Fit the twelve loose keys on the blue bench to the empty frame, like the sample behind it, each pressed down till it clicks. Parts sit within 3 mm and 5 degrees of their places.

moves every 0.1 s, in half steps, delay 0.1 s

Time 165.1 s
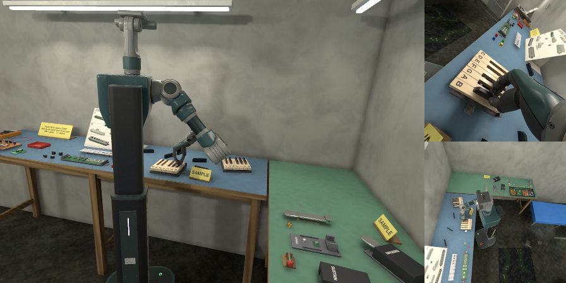C515 R458630589499600499402499521006t515536624i524557626m507557625r490543556l478541551e510585513

hold
R498500500500500500500
hold
hold
hold
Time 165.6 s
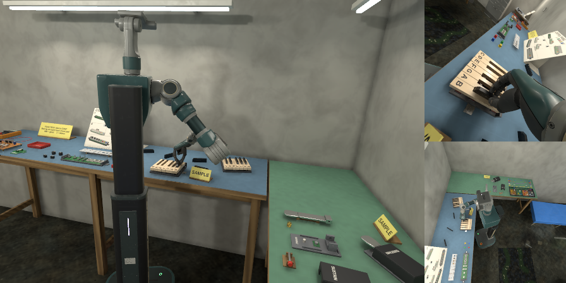C515 R458630589498600500402498521006t515536624i524557626m507557625r490543556l478541551e509585512

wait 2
R498496500
R498490500
R498486500
R496486501500500498500
R494490501497500486500
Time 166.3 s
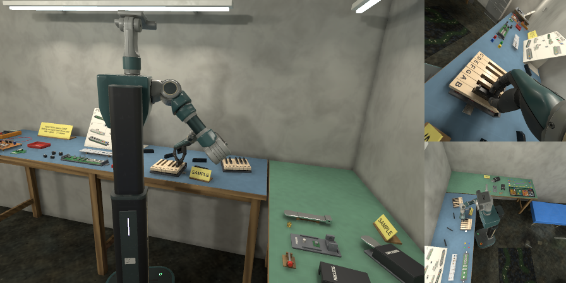C515 R458628589498600500402498521006t515536624i524557626m507557625r490543556l478541551e510585512

R490492500492500473500
R490496502490500463500
R490498502492500465500
R494500501495500477500
hold
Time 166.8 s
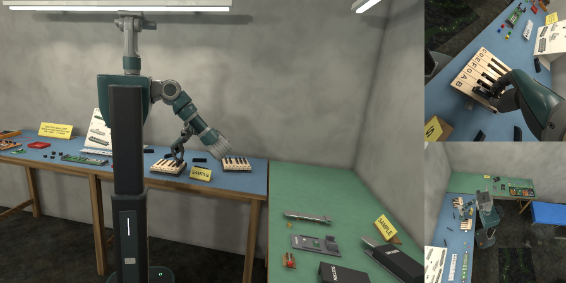C515 R457627590519598494404520521006t515536624i524557626m507557625r490543556l478541551e512585522

hold
hold
hold
hold
R498500498502500502500
R497502497503500505500
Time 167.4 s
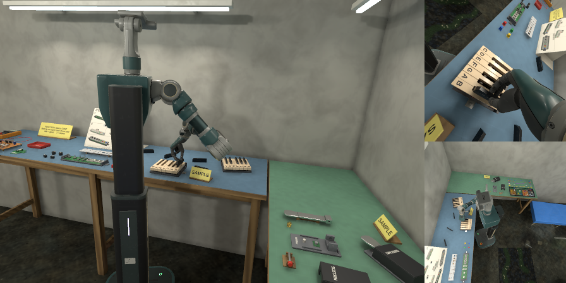C515 R457627590523597493405524520006t515536624i524557626m507557625r490543556l478541551e512585524

R495506495
R493508495501500504500t502513496l500501500
R492508500501500504500
R496506499501500506500
R502504498503500512500
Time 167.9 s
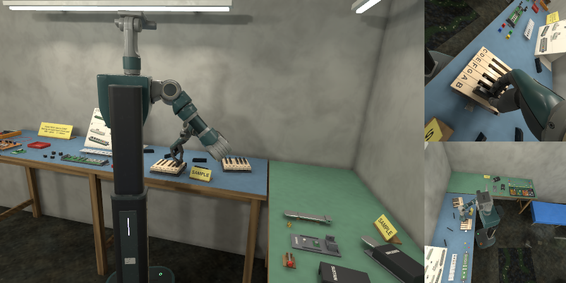C515 R456628589520598495404520521006t515536624i524557626m507557625r490543556l478542551e512585522

R507506496505500523500
R509506496507500531500
R511506495506502529500e492496453
R507506496505502521500
R502508498503500512500
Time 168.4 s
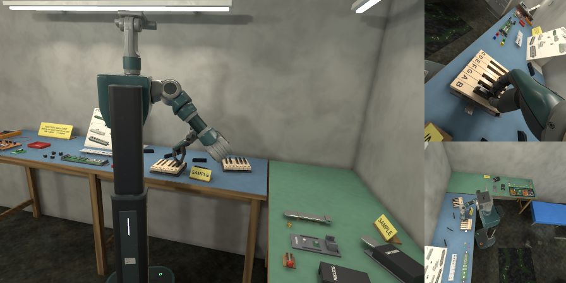C515 R457629589501600499402501522006t515536624i524557626m507557625r490543556l478542551e512584513

R500508500
R498506498500500502500
R498502498
R498502498500500500500
hold
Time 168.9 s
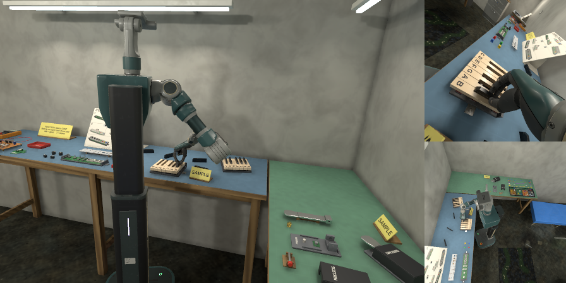C515 R458631589495600500403495522006t515536624i524557626m507557625r490543556l478542551e510584511

hold
R498500498
Rt502510497i500496498m499495498
Rt501503499i500499499m500498499
R498500498t500499500i500501500m500501500
Rt500499500i499501500m500501500
Rt500498500i500502500m500502500
Rt500498500i500502500m500502500
Ri500502500m500502500
Ri500502500r500500501l500500501
